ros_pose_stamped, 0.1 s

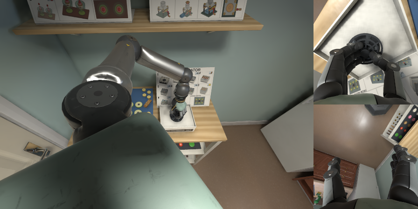R 489 -272 459, 0 0 -100, 0 100 0, 126, tips 0 -75 145, 23 74 147, 0 74 147, -23 74 147. L 452 378 96, 1 0 -100, -28 96 0, 20, tips 0 18 145, 23 -15 146, 0 -20 147, -23 -15 146. Base. Head 58 52. Camera 95 64 783, 33 52 -79, 85 -53 0
right_pose: {position: {x: 0.4890, y: -0.2719, z: 0.4593}, orientation: {x: 0.000, y: -1.000, z: 0.000, w: 0.001}}
right_gripper: {position: 0.1261}
right_thumb: {thumb_x: 0.0000, thumb_y: -0.0753, thumb_z: 0.1451}
right_index: {index_x: 0.0230, index_y: 0.0736, index_z: 0.1467}
right_middle: {middle_x: 0.0000, middle_y: 0.0736, middle_z: 0.1467}
right_ring: {ring_x: -0.0230, ring_y: 0.0736, ring_z: 0.1467}
left_pose: {position: {x: 0.4523, y: 0.3780, z: 0.0962}, orientation: {x: -0.140, y: 0.990, z: 0.000, w: 0.003}}
left_gripper: {position: 0.0196}
left_thumb: {thumb_x: 0.0000, thumb_y: 0.0178, thumb_z: 0.1449}
left_index: {index_x: 0.0230, index_y: -0.0152, index_z: 0.1457}
left_middle: {middle_x: 0.0000, middle_y: -0.0195, middle_z: 0.1468}
left_ring: {ring_x: -0.0230, ring_y: -0.0152, ring_z: 0.1457}
base: {forward: 0.0000, left: 0.0000, turn_left: 0.000}
head: {pan: 1.008, tilt: 0.910}

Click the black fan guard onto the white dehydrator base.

right_pose: {position: {x: 0.4893, y: -0.2721, z: 0.4592}, orientation: {x: 0.000, y: -1.000, z: 0.000, w: 0.000}}
left_pose: {position: {x: 0.4529, y: 0.3777, z: 0.0902}, orientation: {x: -0.141, y: 0.990, z: 0.001, w: 0.001}}
left_gripper: {position: 0.0051}
left_thumb: {thumb_x: 0.0000, thumb_y: 0.0137, thumb_z: 0.1437}
left_index: {index_x: 0.0230, index_y: -0.0150, index_z: 0.1457}
left_middle: {middle_x: 0.0000, middle_y: -0.0138, middle_z: 0.1458}
left_ring: {ring_x: -0.0230, ring_y: -0.0150, ring_z: 0.1457}
